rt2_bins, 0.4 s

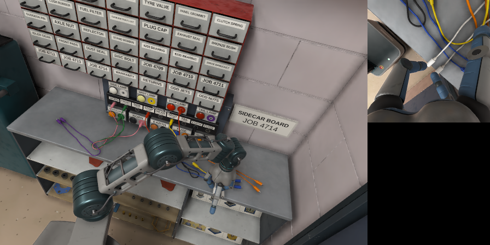R 520 -331 757, 0 0 -100, 5 -100 0, 20, tips 0 -19 157, 121 0 141, 0 20 157, -121 0 140. Base. Camera -59 -232 1644, 70 12 -70, 30 -94 14

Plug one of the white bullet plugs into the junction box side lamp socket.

0 135 125 111 129 129 135 255 128 133 125 125 128 130 128 121 124 131 128 130 128 128 128
